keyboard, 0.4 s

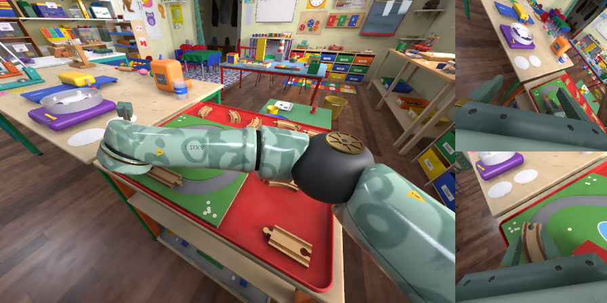R -256 277 319, -50 61 62, 78 0 63, 39. L -440 48 146, -16 50 85, 88 -32 35, 110. Base. Head 7 40. Camera 1073, 0 65 76, 100 0 0

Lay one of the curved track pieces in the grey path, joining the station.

R> d2 f5 w4 x10
